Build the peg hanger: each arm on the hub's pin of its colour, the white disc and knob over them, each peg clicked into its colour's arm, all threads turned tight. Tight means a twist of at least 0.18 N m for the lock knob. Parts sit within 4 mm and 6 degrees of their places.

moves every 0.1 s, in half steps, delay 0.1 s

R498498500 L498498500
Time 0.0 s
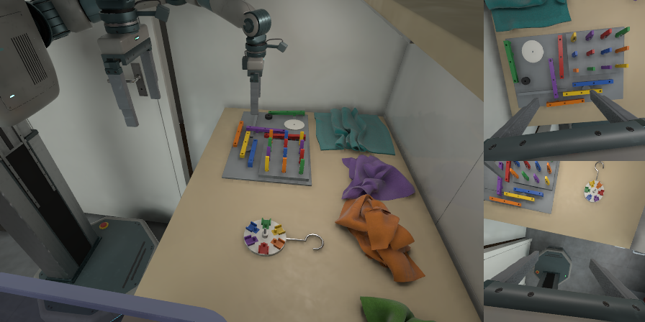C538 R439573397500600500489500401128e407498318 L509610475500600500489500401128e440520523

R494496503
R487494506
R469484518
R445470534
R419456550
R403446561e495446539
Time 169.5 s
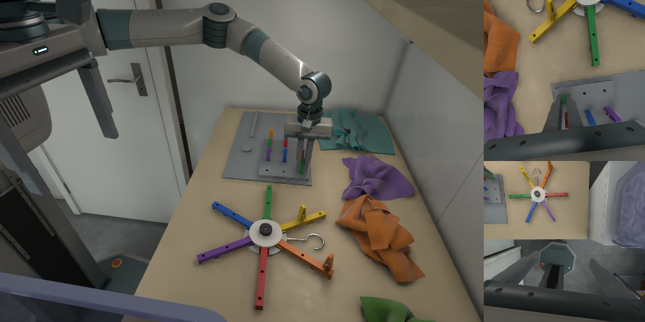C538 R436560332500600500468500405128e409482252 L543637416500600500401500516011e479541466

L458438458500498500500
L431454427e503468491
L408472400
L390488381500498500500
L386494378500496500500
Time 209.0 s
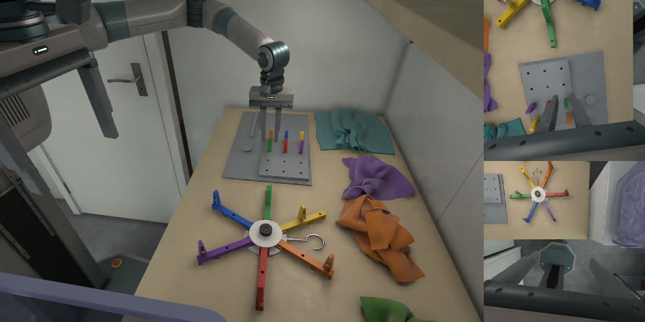C538 R436560332500600500468500405128e409482252 L519624441500600500401500516030e460534498

L502508534
hold
hold
hold
hold
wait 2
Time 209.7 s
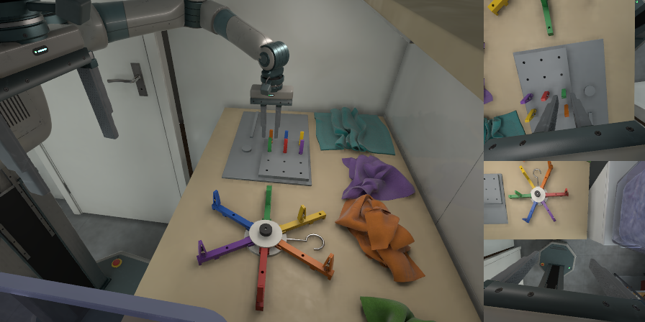C538 R436560332500600500468500405128e409482252 L520626448500600500401500516030e457535501

L497496496
L497496494
hold
hold
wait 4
L498514498
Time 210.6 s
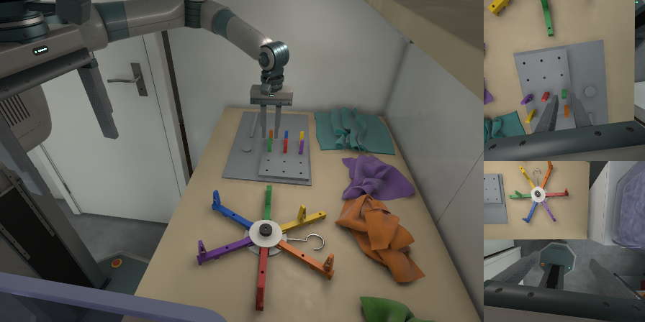C538 R436560332500600500468500405128e409482252 L520626447500600500401500516030e457535501

L500532498
L500546500
L498550500
L498542500
L496532501
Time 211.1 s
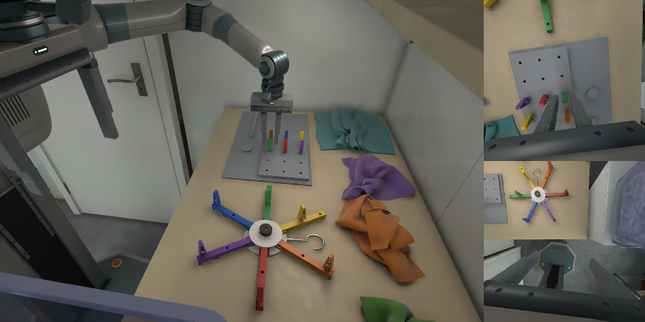C538 R436560332500600500468500405128e409482252 L520633447500600500401500516030e458537500

L498518498
L498510498
hold
hold
L498498498498500500500
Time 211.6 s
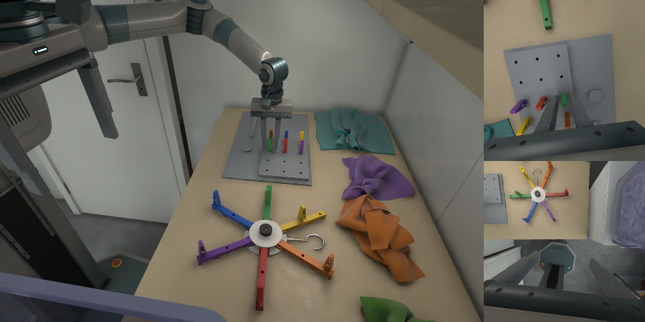C538 R436560332500600500468500405128e409482252 L520637447500600500401500516030e459539499

L498498498498500500470
hold
hold
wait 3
L496478499
L497460494
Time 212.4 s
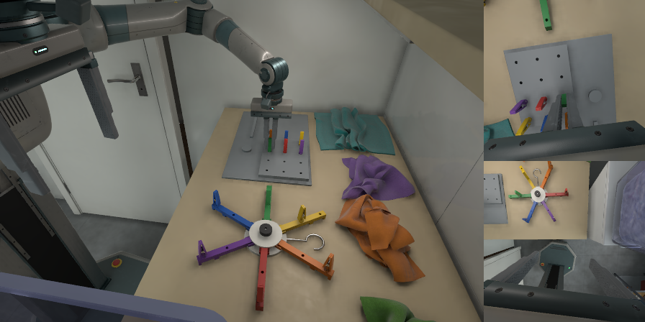C538 R436560332500600500468500405128e409482252 L520637447500600499401500516011e459539499

L495442481e507476495
L493438459502498500500e515470481
L490450420
L487470387
L486486356500498502500
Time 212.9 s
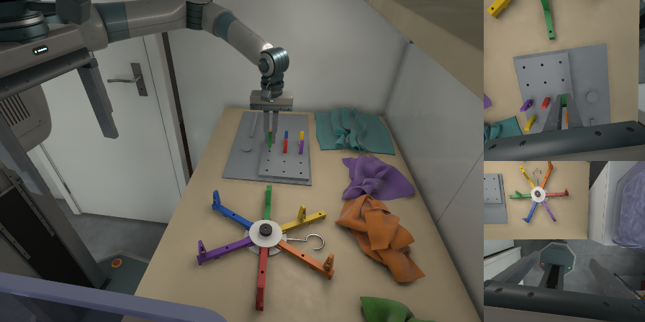C538 R436560332500600500468500405128e409482252 L519628440500600500401500515011e462535496

L483494345500496502500e567500405
L483498343498496500500e566500397
L483498351e560500398
L484498373498498498500e549500408
L487496399
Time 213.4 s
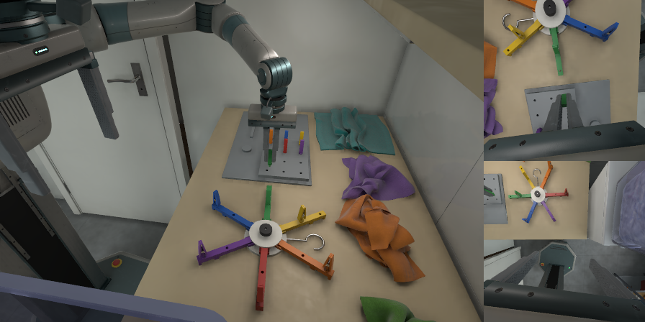C538 R436561332500600500468500405128e409482252 L517627413500600500401500513011e472534481

L490498433500498500500
L493498461
hold
hold
hold
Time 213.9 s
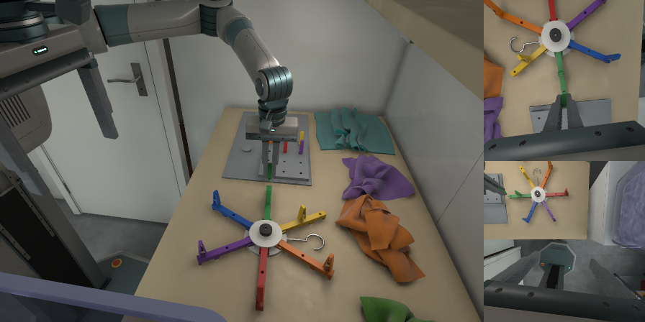C538 R436560332500600500468500405128e409482252 L516627399500600500401500512011e477534471

hold
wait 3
L500512498
L499526496498500500500
L499536496
L499536496
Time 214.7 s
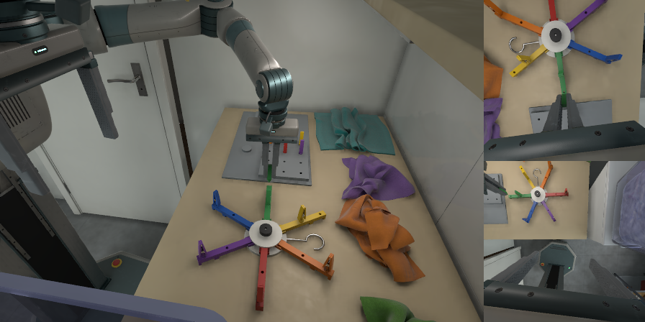C538 R436560332500600500468500405128e409482252 L516630399499600500401500512011e477536470

L498530498
L498526498500500498500
L498524498
L498526498
L498528498
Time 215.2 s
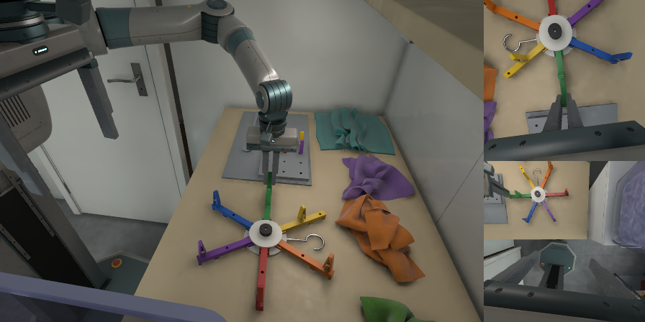C538 R436560332500600500468500405128e409482252 L516635398500600499401500512011e477539470

L498532498
L498532498
L498528498
L496512501
L496502501
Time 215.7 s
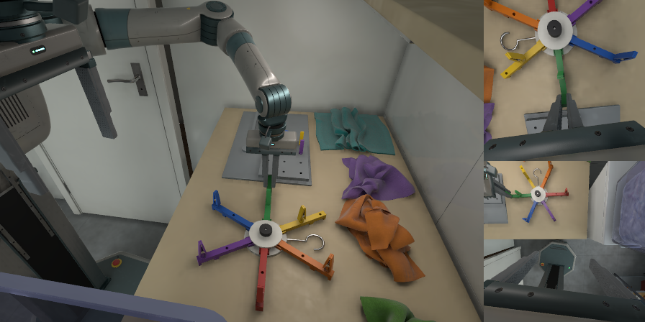C538 R436560332500600500468500405128e409483252 L516637398500600500401500512011e478541469

L496500501
hold
hold
hold
L498498500
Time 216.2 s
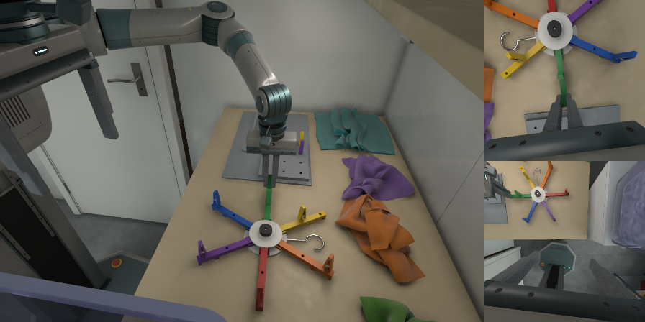C538 R436560332500600500468500405128e409483252 L516637398500600499401500512011e478541469

hold
hold
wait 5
L498498498500500500519
hold
hold
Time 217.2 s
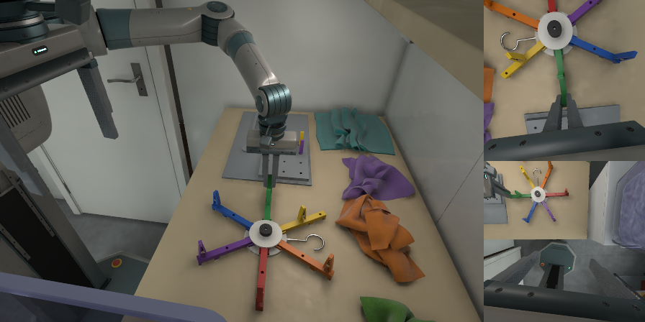C538 R436560332500600500468500405128e409482252 L516637398500600499401500512016e477541470

hold
L496492499
L496476499
L498458500
L499440504
L503434516
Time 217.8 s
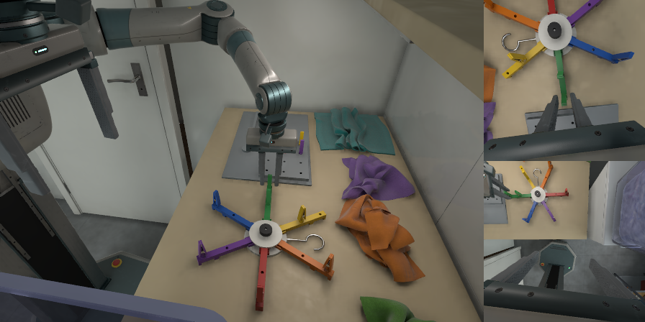C538 R436560332500600500468500405128e409482252 L516635398500600499401500512030e477539470

L513448542500502500500
L525466573
L539486607e473492553
L549494634502504500500
L554496649
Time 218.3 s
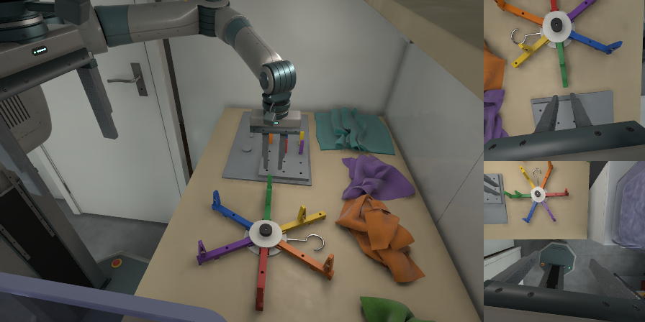C538 R436560332500600500468500405128e409482252 L520626411500600499401500513030e472535480

L555498653502504500500
L549498642
L543500622e478506536
L532500594502502500500e486504523
L521500565e494502511
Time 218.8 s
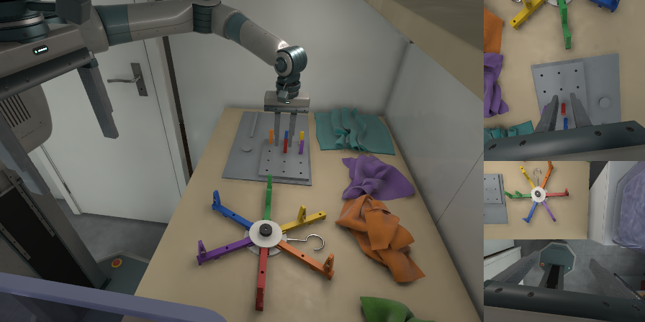C538 R436560332500600500468500405128e409482252 L530626436500600499401500515030e467537489

L510500535e498504502
L505500517e502502498
hold
hold
hold
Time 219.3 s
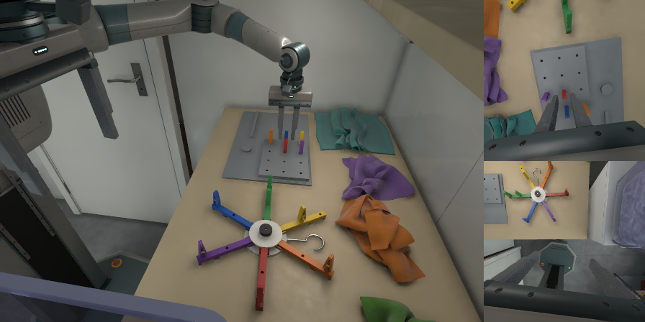C538 R436560332500600500468500405128e409482252 L534627445500600500401500516030e465537491

hold
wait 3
L495512497500502500500
L495528497
L496542499
L498546498500502498500
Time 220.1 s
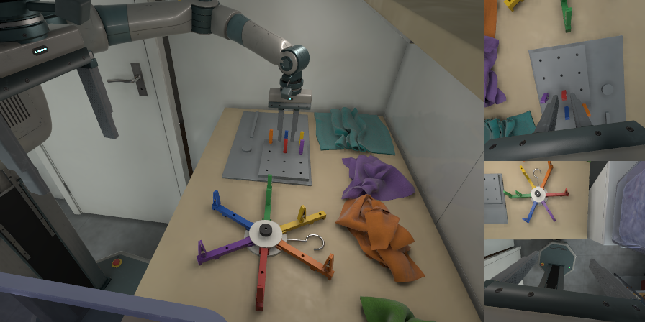C538 R436560332500600500468500405128e409482252 L533630445499600500401500517030e466538491

L498540498
L498530498
L498518498
hold
L498504498
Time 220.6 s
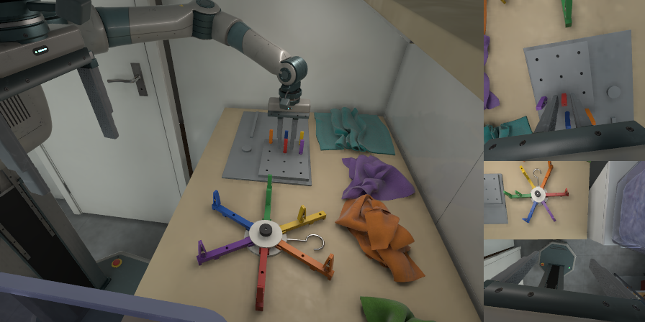C538 R436560332500600500468500405128e409482252 L533637445500600500402500517030e466541490

L498500498
hold
L498496498500500500470
hold
hold
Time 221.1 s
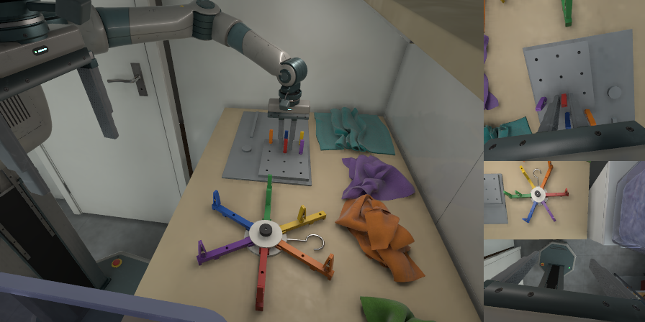C538 R436560332500600500468500405128e409482252 L533637445500600500402500517011e466541490

hold
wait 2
L496474499
L495448493
Re502504500 L491412473e504460497
L485390446e510448486
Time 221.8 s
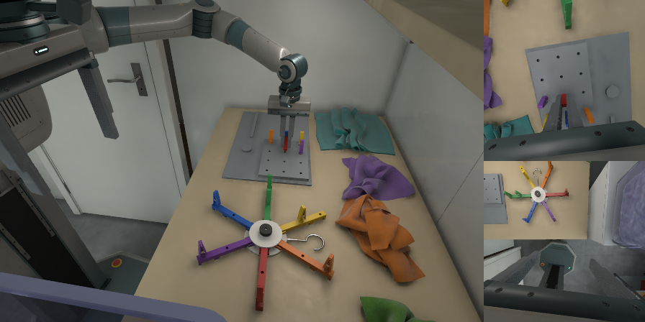C538 R436560332500600500468500405128e409482252 L533631444500600500401500517011e465539491

L475394403
L465418368500498502500
L458450341
L456476329e553486408
L457490321500498500500e555490395
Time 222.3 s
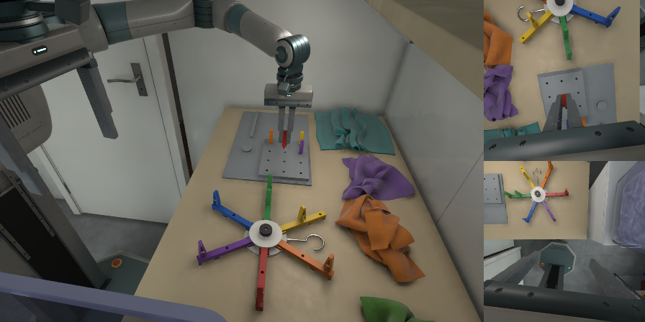C538 R436560332500600500468500405128e409483252 L528617423500600500401500516011e469532485

L455496319e555490383
L455496319
L453496319
L455496319
L455498319498498500500e536502356
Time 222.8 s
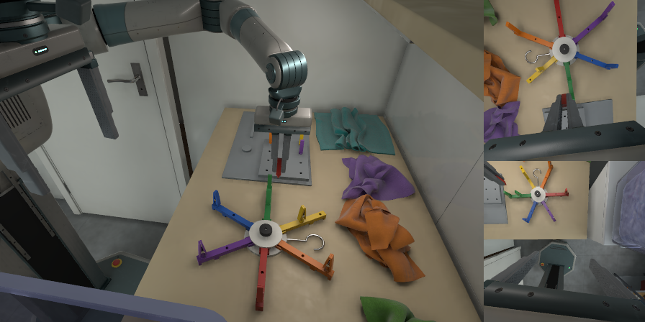C538 R436560332500600500468500405128e409483252 L519616383500600500401500516011e481530458

L455500319e529502349
L455502319e522508342
L455518323e513522339
L457534333e505530339
L463548356500498498500
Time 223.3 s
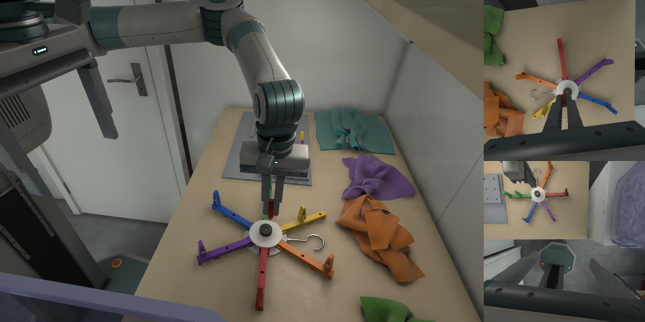C538 R436560332500600500468500405128e409482252 L511618348499600500401499515011e486532427

L468554384
L478544421
L486530454
hold
hold
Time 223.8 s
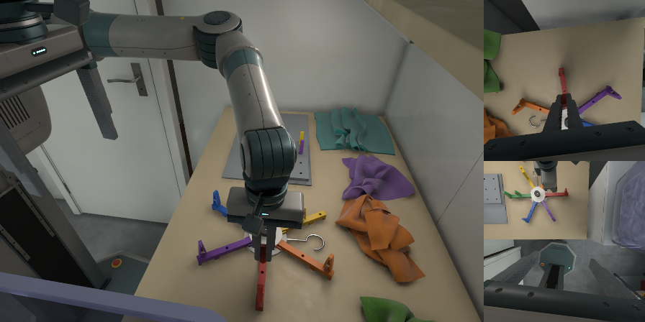C538 R436560331500600500468500405128e409482252 L507626332500600500401500514011e484537412

hold
hold
hold
L498498500
hold
L498498502
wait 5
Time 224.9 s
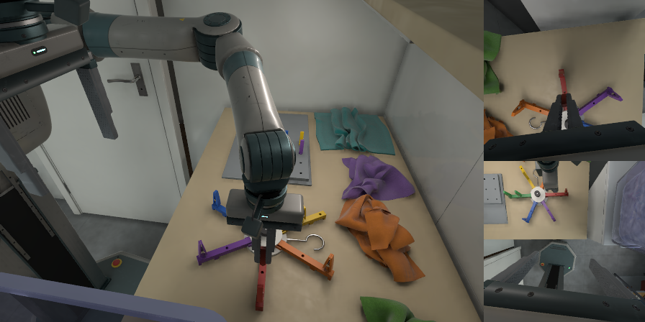C538 R436560332500600500468500405128e409482252 L507627331500600500401500514011e484538411

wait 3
L498512502
L499526504
L499536504498498500500
L498536502
L498532502
L498528502500500500500
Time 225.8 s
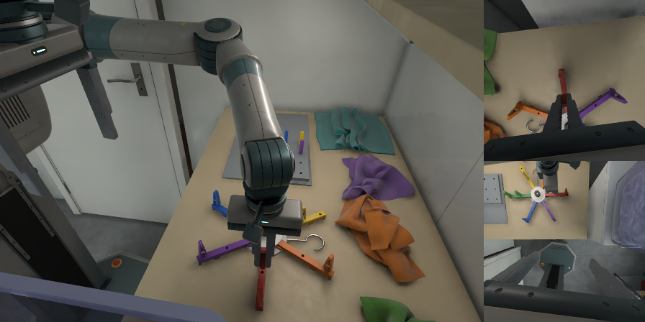C538 R436560332500600500468500405128e409482252 L507632331500600500401500513011e484541411

L498526500
L498524500
L498528500
L498532500e496518490
L498530500
